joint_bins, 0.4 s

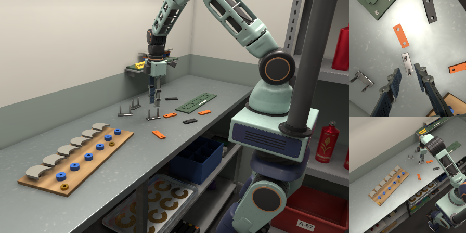R joints -17 44 -34 99 32 48 86, 540 -70 89, 0 0 -100, -88 47 0, 36. Torso joints 418. Base. Camera -156 963 531, 46 -80 -38, -86 -51 6

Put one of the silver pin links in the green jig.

131 135 133 128 132 121 125 67 128 128 128 128
